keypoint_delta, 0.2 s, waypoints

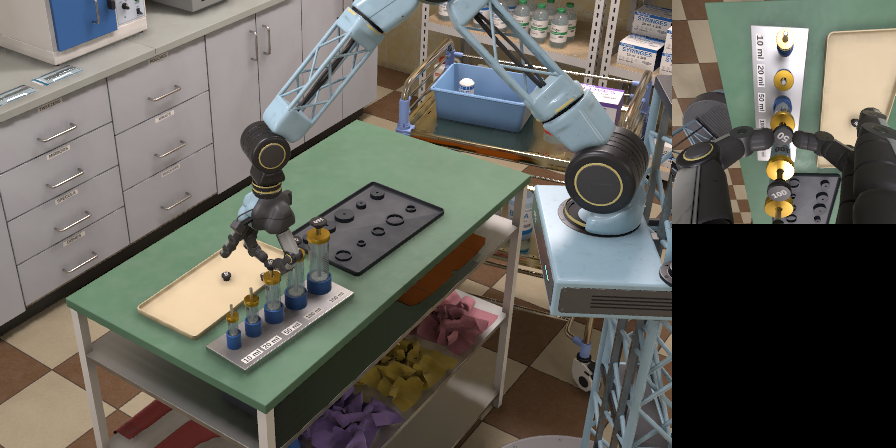R -143 1138 1647, -1 100 0, -75 0 66, 21, tips 0 -24 156, 30 106 172, 0 20 158, -30 96 176. Camera 1300, 0 53 85, 100 0 0

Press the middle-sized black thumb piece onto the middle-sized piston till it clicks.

R499506501491500510514500490t500514495i500503498m500477491r500500500
